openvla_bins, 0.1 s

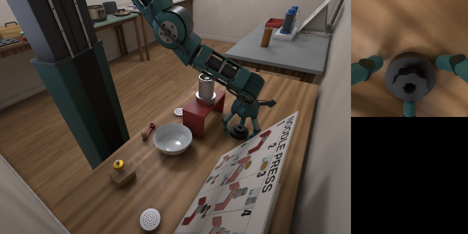R 251 50 715, 4 77 64, -46 58 -67, 78, tips 0 -48 152, 41 24 152, -41 24 152. Base. Camera 526, -5 -77 -64

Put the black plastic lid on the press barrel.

128 128 128 128 128 128 136 128 128 128 128 128 128 128 128 128 128 128 128
